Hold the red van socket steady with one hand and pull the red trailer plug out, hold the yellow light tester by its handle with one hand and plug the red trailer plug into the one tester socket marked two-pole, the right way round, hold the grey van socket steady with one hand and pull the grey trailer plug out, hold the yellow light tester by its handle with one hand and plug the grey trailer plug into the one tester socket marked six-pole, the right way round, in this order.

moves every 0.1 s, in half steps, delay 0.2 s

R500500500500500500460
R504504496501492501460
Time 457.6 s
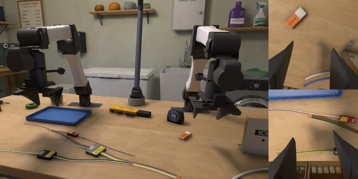C514 R416559412501600501599499485075 L562563389499600500599501485075

R514508489500478503460
R529516479503458506479
R549522467503438508500
R565526463503422508500
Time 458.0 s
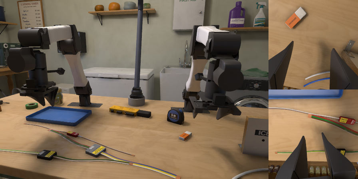C514 R417559411500600502600500491030 L562563389499600500599501485075

R576524465504412510500
R583524467506408508500
R590528465506404511500
R589534469510408510500
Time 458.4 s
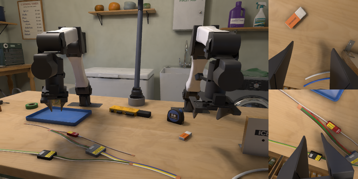C514 R428563406494600503593504536030 L562563389499600500599501485075

R585542477514414511500
R563550484518432510500
R540554494523452508500
R520544500520472505500
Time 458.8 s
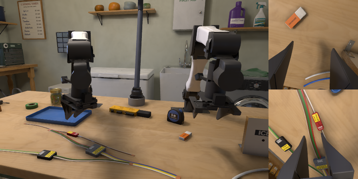C514 R442569401487599504563505578030 L562563389499600500599501485075

hold
R503512500
hold
hold
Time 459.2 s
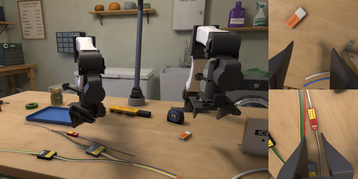C514 R446575401484598511550498587030 L562563389499600500599501485075

R496512501
R489524503501500501500
R487538507504500501500
R487546510
R486546509
R486546509
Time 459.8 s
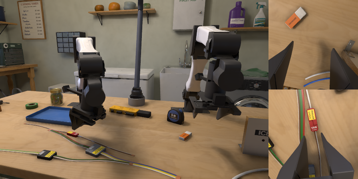C514 R445578402484598512550498587030 L562563389499600500599501485075

R487536507
R490520504
hold
hold
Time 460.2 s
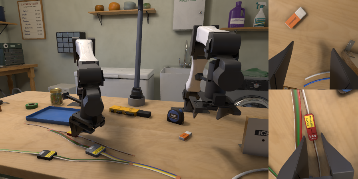C514 R444585403484598513550497587030 L562563389499600500599501485075

hold
R499498499
R503496497499502499500
R503496494497502497500
hold
R504496493
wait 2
R503494494
R504494496494500497500
R504494493
R504496493494502497500
R504494496
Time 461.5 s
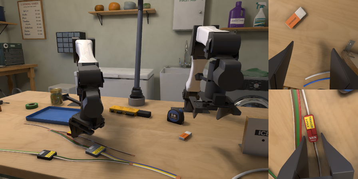C514 R444586403484598512550497587030 L562563389499600500599501485075

hold
hold
R503494497496500499470
hold
hold
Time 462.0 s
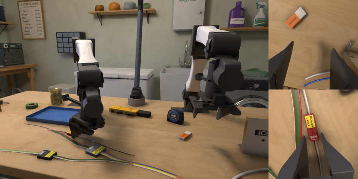C514 R444586402484598511550498587030 L562563389499600500599501485075

hold
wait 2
R501468496493502499500 L477496497493512499464
R500442497491506497500 L450494493484526499500
R499410510490518490500 L408490491472544497500
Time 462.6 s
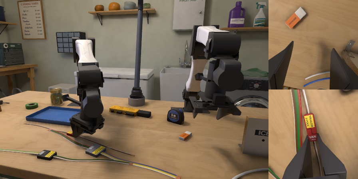C514 R444586402484598511550498587016 L562563389499600500599501485075

R496394524490536485500 L373482493463558498500
R489408543494556477500 L347474501458568500500
R485436552498570473500 L337470514455572503500
R486462560504578473500 L336464530456570507500
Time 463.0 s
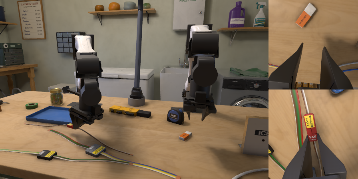C514 R444576404489599509557499582016 L548562388499599488594497465039

R489478565510580473500 L339460544458568509500
R495482559511580472500 L342456558458566512500
R501480554511578472500 L347454571459564513500
R505476549512580470500 L352448585462562516500
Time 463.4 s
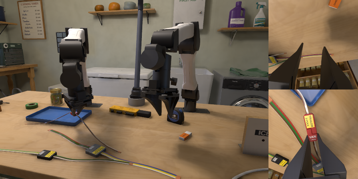C514 R442568413508599511585487551016 L520558392486593467573487433039

R508472547514578472500 L361442593463560517500
R509470542517578472500 L375440604466558520500
R510468538518576470500 L388440614466556523500
R513468532520576469500 L399440625471552524500
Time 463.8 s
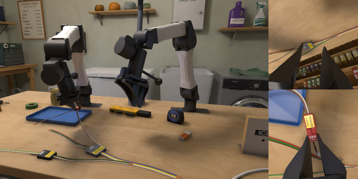C514 R442565422530595510595470506016 L494550405465583456546475415039

R514468528521576467500 L405442631472552526500
R513466524522574466500 L409448627475548526500
R512462523522574463500 L415460615479542524500
R510460521524574462500 L419484580485532519500
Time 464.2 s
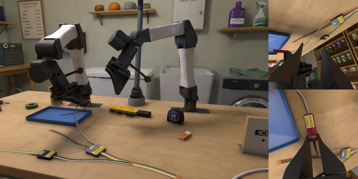C514 R444560428549587504581456461016 L475541426441568458522464410039

R510458518525572460500 L425502545493522513500
R506460514525568460500 L445514519497512506500
R503460511525564460500
R500464508522554463500
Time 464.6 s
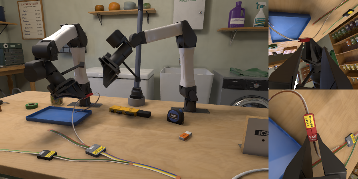C514 R446555432565575491547451426016 L462536441425556465509457410039

R500470506517542469500
R500480503510526479500
hold
R500490500
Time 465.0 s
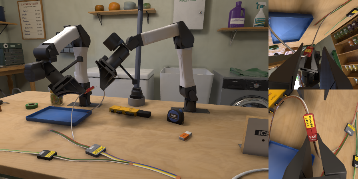C514 R446549433574563477510456411016 L459539441425557467507457410039

R500492500499504496500
L492494506499502504500
L500482508497500509500
L510470515496496513500
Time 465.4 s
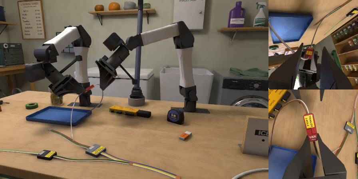C514 R446548434575561475504458409016 L459539441425557467507457410039

L509460523495496520500
L499454527495496526500
L475464520495496526500
L458482509495498520500
